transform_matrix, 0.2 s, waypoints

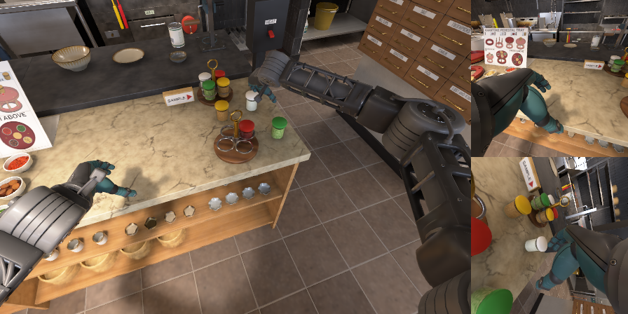R 662 -582 139, -2 -52 -85, 100 -4 0, 81, tips 15 -1 124, 24 94 126, 6 95 125, -10 41 66. L 619 -25 173, 12 -51 -85, -99 -15 -5, 84, tips 15 3 125, 23 -96 125, 7 -96 125, -10 -40 66. Head -41 52. Camera 217 -50 626, 47 -41 -78, -66 -75 0
right matrix: 0.037 0.999 -0.017 0.662 0.854 -0.040 -0.519 -0.582 -0.519 0.005 -0.855 0.139; gripper: 0.081; thumb: 0.015 -0.001 0.124; index: 0.024 0.094 0.126; middle: 0.006 0.095 0.125; ring: -0.010 0.041 0.066
left matrix: 0.099 -0.988 0.123 0.619 -0.848 -0.148 -0.509 -0.025 0.521 -0.054 -0.852 0.173; gripper: 0.084; thumb: 0.015 0.003 0.125; index: 0.023 -0.096 0.125; middle: 0.007 -0.096 0.125; ring: -0.010 -0.040 0.066
head: -0.719 0.900

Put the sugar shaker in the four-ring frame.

right matrix: 0.042 0.999 -0.021 0.659 0.854 -0.046 -0.518 -0.586 -0.518 0.004 -0.855 0.139; ring: -0.010 0.041 0.065
left matrix: 0.131 -0.981 0.141 0.619 -0.844 -0.185 -0.503 -0.002 0.520 -0.054 -0.852 0.173
